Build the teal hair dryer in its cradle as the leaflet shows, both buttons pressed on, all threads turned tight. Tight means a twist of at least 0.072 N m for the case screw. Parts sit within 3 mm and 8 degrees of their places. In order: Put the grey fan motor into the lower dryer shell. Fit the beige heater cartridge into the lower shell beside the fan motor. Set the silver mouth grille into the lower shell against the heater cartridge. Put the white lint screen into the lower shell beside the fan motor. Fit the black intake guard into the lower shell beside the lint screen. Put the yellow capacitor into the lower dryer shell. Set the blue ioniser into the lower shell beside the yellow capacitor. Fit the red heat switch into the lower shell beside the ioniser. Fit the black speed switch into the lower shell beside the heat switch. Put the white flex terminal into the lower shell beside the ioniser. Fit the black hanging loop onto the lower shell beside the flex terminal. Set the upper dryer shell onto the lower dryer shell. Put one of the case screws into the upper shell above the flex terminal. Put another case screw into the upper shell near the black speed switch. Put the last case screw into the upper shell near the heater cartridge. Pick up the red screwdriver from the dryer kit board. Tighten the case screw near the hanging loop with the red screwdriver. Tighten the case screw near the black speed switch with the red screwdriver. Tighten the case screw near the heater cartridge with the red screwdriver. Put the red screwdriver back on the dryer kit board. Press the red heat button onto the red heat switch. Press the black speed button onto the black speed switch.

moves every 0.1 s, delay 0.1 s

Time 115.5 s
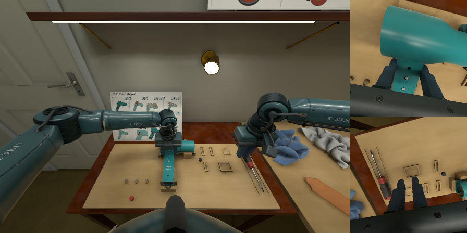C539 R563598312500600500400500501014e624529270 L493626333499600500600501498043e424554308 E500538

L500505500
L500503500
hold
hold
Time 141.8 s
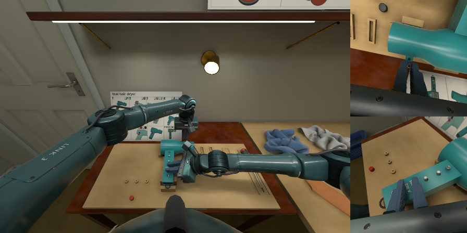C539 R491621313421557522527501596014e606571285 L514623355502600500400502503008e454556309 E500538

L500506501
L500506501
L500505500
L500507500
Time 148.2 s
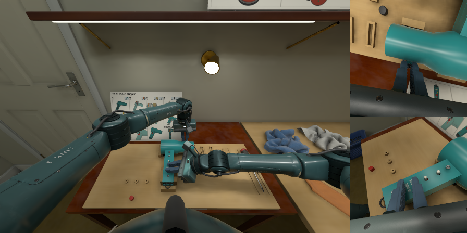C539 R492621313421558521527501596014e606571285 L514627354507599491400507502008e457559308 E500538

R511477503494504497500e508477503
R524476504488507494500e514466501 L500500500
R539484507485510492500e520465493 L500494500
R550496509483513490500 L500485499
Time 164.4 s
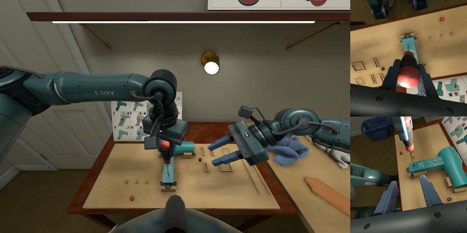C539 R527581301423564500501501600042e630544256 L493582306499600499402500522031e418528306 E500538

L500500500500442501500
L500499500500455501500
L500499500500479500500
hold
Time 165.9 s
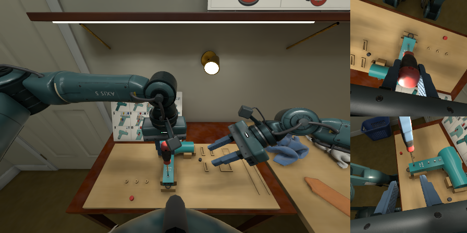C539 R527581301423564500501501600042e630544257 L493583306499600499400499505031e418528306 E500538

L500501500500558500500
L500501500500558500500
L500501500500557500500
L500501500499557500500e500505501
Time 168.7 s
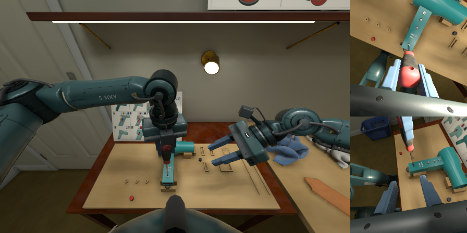C539 R528580301423564501501500600042e630544256 L493582306498600499591502541031e419535307 E500538

L500499500501442500500e500492499
L500499500500442500500
L500500500500442500500
L500500500500442500500
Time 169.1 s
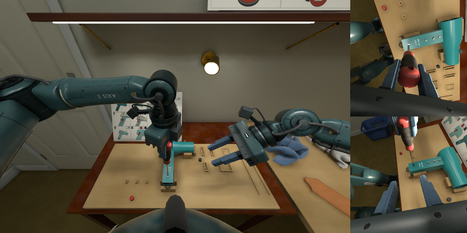C539 R528581301423564501501500600042e630544256 L493582306499600499537501593031e418533307 E500538

L500500500501442500500
L500500500501442500500e499490498
L500499500500442500500
L500499500500443500500
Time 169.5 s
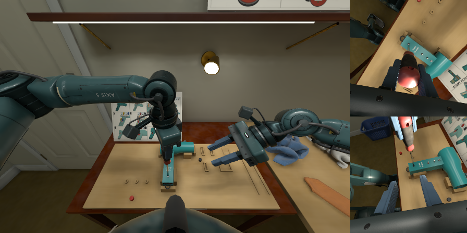C539 R528581301423564501501500600042e630544256 L493582306499600500442500582031e418529306 E500538

L500500500500443500500
L500500500500442500500
L500500500500442500500
L500500500500442500500
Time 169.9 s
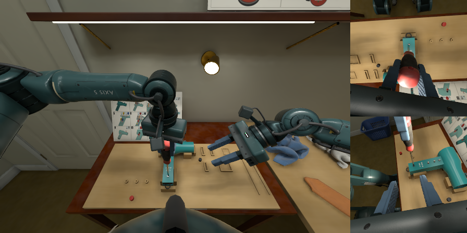C539 R528581301423564501501500600042e630544256 L493582306499600500400499508031e418526305 E500538

L500499500500446500500
L500499500500466501500e500490498
hold
hold
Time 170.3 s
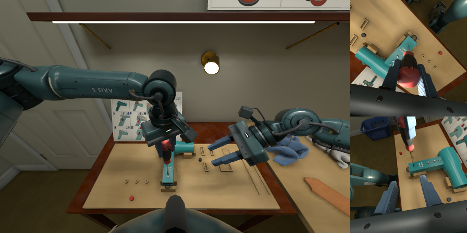C539 R528581301423564501501500600042e630544256 L493582306499600500415499448031e418523305 E500538

L500500500500500500500
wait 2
L500503500
L500505500500504500500
L500504500500524500500
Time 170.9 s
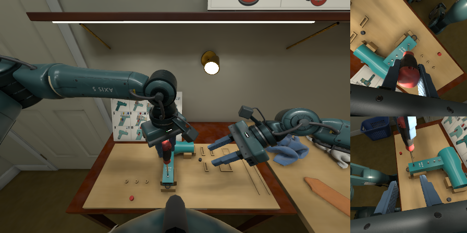C539 R527581301423564501501500600042e630544256 L493582306499600500415499447031e418523305 E500538

L500501500500546499500
L500501500500556499500
L500502500500558500500
L501501500500558500500
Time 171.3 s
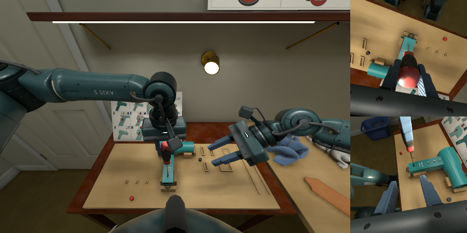C539 R528581301423564501501500600042e630544256 L493583306499600500400499502031e418526306 E500538

L500501500500558500500
L500501500499558499500e500507501
L500502500499558499500
L500502500500558499500
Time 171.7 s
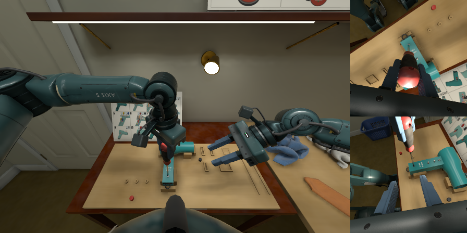C539 R528581301423564501501500600042e630544256 L493583306499600500446500584031e418530306 E500538

L500502500500558500500
L500502500499558500500
L500502500499558500500e499503500
L500502500500558500500
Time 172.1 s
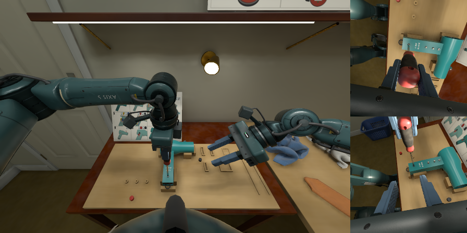C539 R528581301423564501501500600042e630544256 L493583306499600500520501598031e418533307 E500538

L500502500500558500500
L500502500499558500500
L500502500499558500500
L500502500500558500500
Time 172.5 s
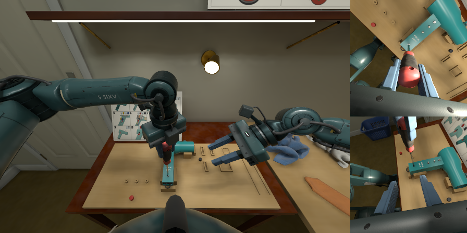C539 R528580301423564501501500600042e630544256 L493582306498600499593502537031e419535307 E500538

L500502500500558500500
L499502500500558500500e499502500
L499502500500557500500
L500502500500557500500
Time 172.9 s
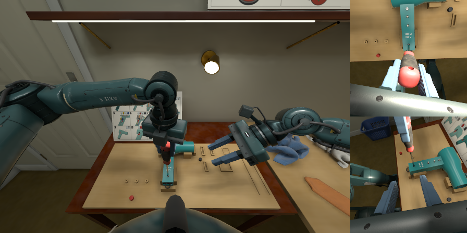C539 R527580301423564501501500600042e630544256 L493583306498600500592501461031e419537307 E500538

L500501500500554500500
L500499501500534500500
L500496500500508500500
L500496500500477500500
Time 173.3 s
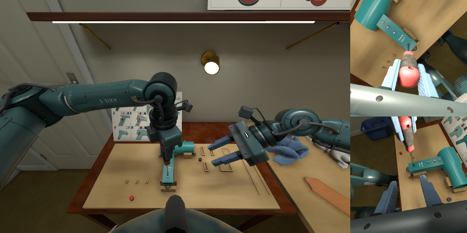C539 R528581301423564501501500600042e630544256 L493583306499600500544500410031e419538307 E500538

L500498500500454500500
L500500500500444500500
L500500500500443500500
L500499500500442500500
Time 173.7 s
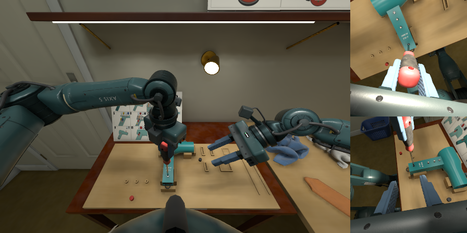C539 R528581301423564501501500600042e630544256 L493582306499600500585501448031e419537307 E500538

L500499500500442500500e500492499
L500500500500442500500
L500500500500443500500
L501500500500442500500
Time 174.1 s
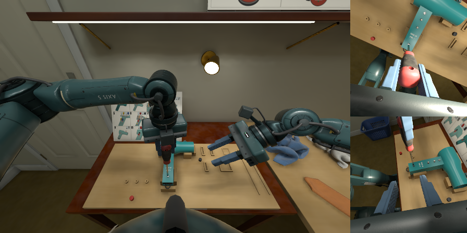C539 R527581301423564501501500600042e630544256 L493582306499600499591502542031e418534307 E500538

L501500500500442500500
L500500500500442500500
L500499500501442500500e498489498
L500499500501443500500
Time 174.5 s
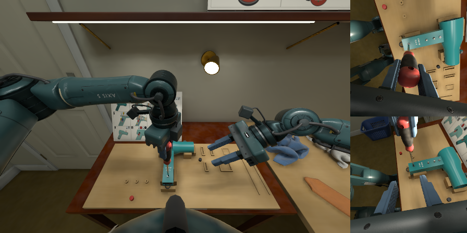C539 R527581301423564501501500600042e630544256 L493582306499600499535501593031e418532307 E500538

L500500500500443500500
L500500500500442500500
L500500500500442500500
L500500500500442500500
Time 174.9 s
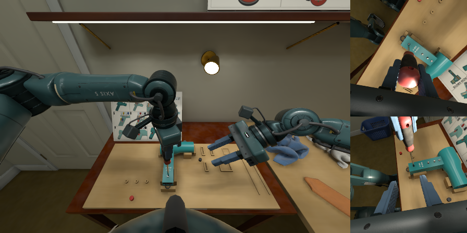C539 R528581301423564501501500600042e630544256 L493582306499600500451500587031e418529306 E500538

L499499500500442500500
L499499500500442500500
L500500500500442500500e502490498
L500500500500442500500
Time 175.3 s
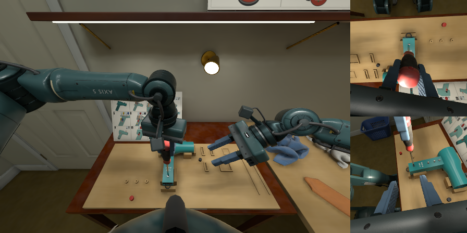C539 R528581301423564501501500600042e630544256 L493582306499600500402499518031e418526305 E500538

L500500500500446500500
L500500500500467500500
L500499500500488501500
hold
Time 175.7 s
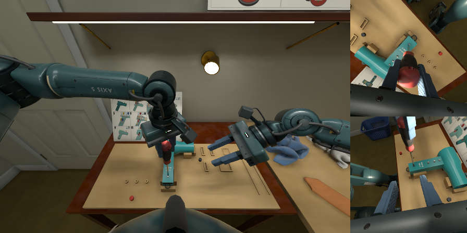C539 R528581301423564501501500600042e630544256 L493582306499600500415499447031e418522305 E500538

L500500500500500500500
hold
L500503500
L500505500500504500500
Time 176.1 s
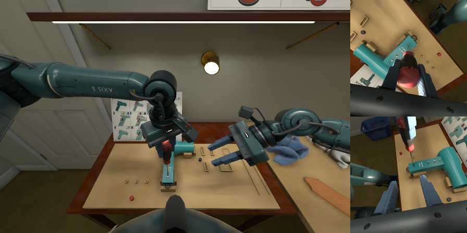C539 R528581301423564501501500600042e630544256 L493582306499600500416499446031e418522305 E500538

L500504500500525500500
L500502500500546500500
L500502500500556499500e499507501
L500502500500558499500
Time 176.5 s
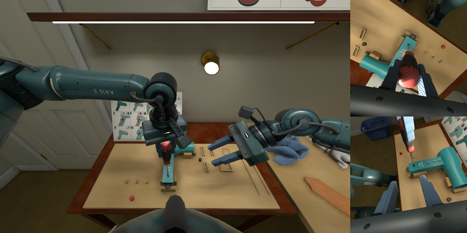C539 R528581301423564501501500600042e630544256 L493583306499600500402499479031e418524305 E500538

L500502500500559500500
L501502500500559500500
L500502500499559500500
L500502500499559500500
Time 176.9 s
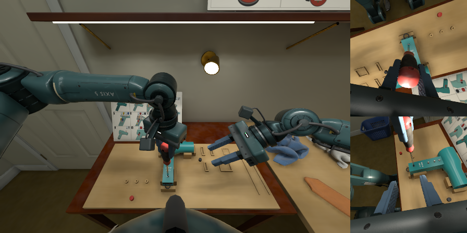C539 R527581301423564501501500600042e630544256 L493583306499600500422499562031e418528306 E500538

L500502500499558499500e500507501
L500502499499558500500
L500502499500559500500
L500502499499559500500
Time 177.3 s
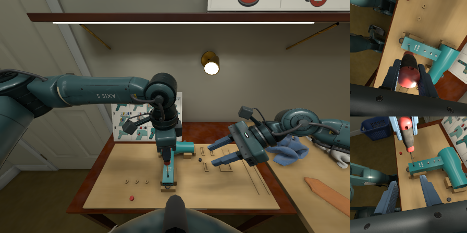C539 R528581301423564501501500600042e630544256 L493584306499600500498500600031e418531306 E500538

L500502500499559500500
L499502500499559500500
L499502500499559500500e499504500
L500502500499559500500
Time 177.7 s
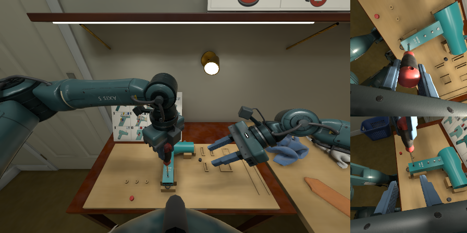C539 R528581301423564501501500600042e630545256 L493583306499600500583501556031e418534307 E500538

L500502500499558500500
L500502500500558500500
L499502500500559500500
L500502500500559500500
